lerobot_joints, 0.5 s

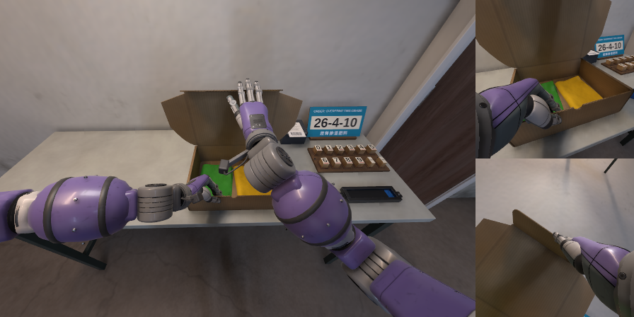R joints 46 17 -44 123 -27 -67 48, 544 -22 1109, 76 7 -65, 65 6 76, 30, tips 56 104 74, 26 144 96, 4 153 102, -17 145 97. L joints 79 54 -99 123 15 -45 110, 423 65 903, 1 -50 -87, -100 -2 0, 0, tips 15 -40 125, 24 -53 126, 6 -53 125, -10 -43 55. Torso joints 492. Base. Head 0 46. Camera 133 0 1386, 70 0 -72, 0 -100 0
{"right_j1.pos": 45.9, "right_j2.pos": 17.4, "right_j3.pos": -44.1, "right_j4.pos": 123.2, "right_j5.pos": -26.7, "right_j6.pos": -67.1, "right_j7.pos": 48.0, "right_grip.pos": 31, "right_thumb_x.pos": 56.1, "right_thumb_y.pos": 103.9, "right_thumb_z.pos": 74.3, "right_index_x.pos": 26.4, "right_index_y.pos": 144.2, "right_index_z.pos": 96.4, "right_middle_x.pos": 4.5, "right_middle_y.pos": 153.4, "right_middle_z.pos": 102.1, "right_ring_x.pos": -17.4, "right_ring_y.pos": 144.8, "right_ring_z.pos": 97.4, "left_j1.pos": 79.2, "left_j2.pos": 54.0, "left_j3.pos": -98.5, "left_j4.pos": 122.6, "left_j5.pos": 14.6, "left_j6.pos": -45.1, "left_j7.pos": 109.7, "left_grip.pos": 0, "left_thumb_x.pos": 15.5, "left_thumb_y.pos": -40.1, "left_thumb_z.pos": 124.5, "left_index_x.pos": 24.2, "left_index_y.pos": -52.6, "left_index_z.pos": 126.1, "left_middle_x.pos": 5.7, "left_middle_y.pos": -53.5, "left_middle_z.pos": 125.3, "left_ring_x.pos": -10.2, "left_ring_y.pos": -43.4, "left_ring_z.pos": 55.5, "t1.pos": 491.8, "forward.pos": 0.0, "left.pos": 0.0, "turn_left.pos": 0.0, "pan.pos": 0.0, "tilt.pos": 45.9}

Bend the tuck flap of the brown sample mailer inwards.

{"right_j1.pos": 41.5, "right_j2.pos": 18.2, "right_j3.pos": -45.0, "right_j4.pos": 121.4, "right_j5.pos": -32.8, "right_j6.pos": -61.8, "right_j7.pos": 52.1, "right_grip.pos": 31, "right_thumb_x.pos": 54.7, "right_thumb_y.pos": 104.0, "right_thumb_z.pos": 74.2, "right_index_x.pos": 27.6, "right_index_y.pos": 143.8, "right_index_z.pos": 93.8, "right_middle_x.pos": 4.5, "right_middle_y.pos": 153.3, "right_middle_z.pos": 102.1, "right_ring_x.pos": -17.2, "right_ring_y.pos": 144.7, "right_ring_z.pos": 97.7, "left_j1.pos": 79.3, "left_j2.pos": 54.0, "left_j3.pos": -98.5, "left_j4.pos": 122.6, "left_j5.pos": 14.7, "left_j6.pos": -45.1, "left_j7.pos": 109.7, "left_grip.pos": 0, "left_thumb_x.pos": 18.5, "left_thumb_y.pos": -58.0, "left_thumb_z.pos": 117.8, "left_index_x.pos": 20.8, "left_index_y.pos": -39.7, "left_index_z.pos": 120.2, "left_middle_x.pos": 6.1, "left_middle_y.pos": -47.7, "left_middle_z.pos": 122.6, "left_ring_x.pos": -10.2, "left_ring_y.pos": -43.1, "left_ring_z.pos": 55.8, "t1.pos": 491.5, "forward.pos": 0.0, "left.pos": 0.0, "turn_left.pos": 0.0, "pan.pos": -0.1, "tilt.pos": 45.9}
